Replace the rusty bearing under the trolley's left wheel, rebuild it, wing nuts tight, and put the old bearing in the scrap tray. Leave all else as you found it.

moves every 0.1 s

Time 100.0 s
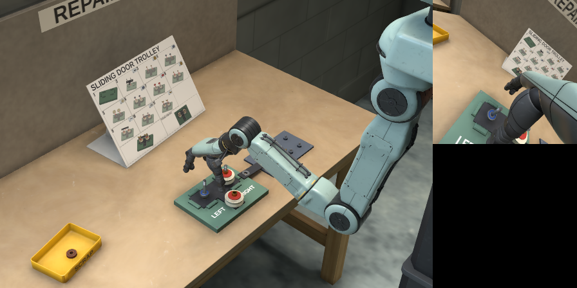C538 R496821621498600502427497569115t520488647i531626649m508624650r487549580e589793556

Rt500499500
hold
hold
R500493499t500509501i500496501m500497500
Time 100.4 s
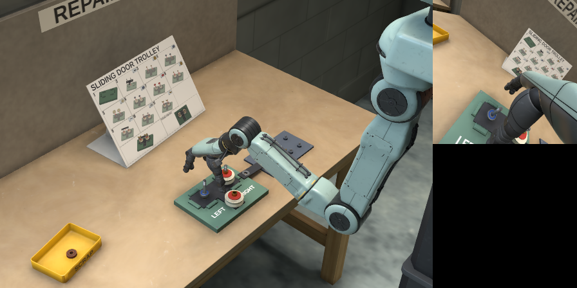C538 R496821621498600502427497569115t520487647i531626649m508625650r487549580e589793556

R502488499t500513501i500493501m500493500
R508488498t500514501i500491501m500490500
R514492497t500512500i500490500m500490500
R517496496t500511500i500490500m500490500
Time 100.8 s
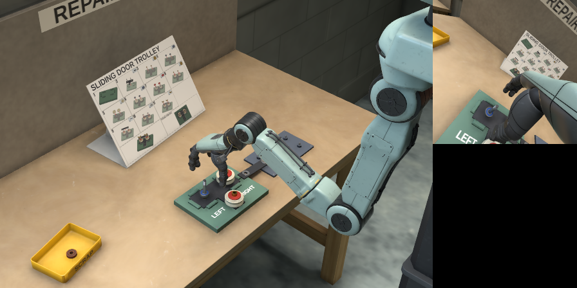C538 R500816620498600502427497568090t520504649i530613650m508614650r487549580e590794556

R518499496i500490500m500489500
R517500496t500507500i500490500m500489500
R517500495t500505500i500490500m500489500
R517500495t500505500i500502500m500501500r500500499
